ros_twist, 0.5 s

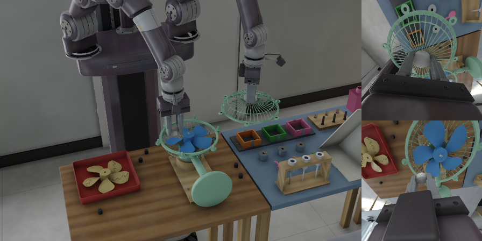R 440 32 933, 0 -1 -100, 0 100 -1, 26. L 384 328 967, -1 0 -100, 87 -49 0, 42. Base. Camera 1607 -294 1792, -79 24 -56, 30 95 -3

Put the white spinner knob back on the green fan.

right_twist: {linear: {x: -0.057, y: 0.107, z: -0.056}, angular: {x: -0.01, y: -0.01, z: 0.67}}
right_gripper: {position: 0.000}
left_twist: {linear: {x: 0.000, y: 0.000, z: 0.000}, angular: {x: 0.00, y: 0.00, z: 0.00}}
left_gripper: {position: 0.032}
cmd_vel: {linear: {x: 0.000, y: 0.000}, angular: {z: 0.000}}
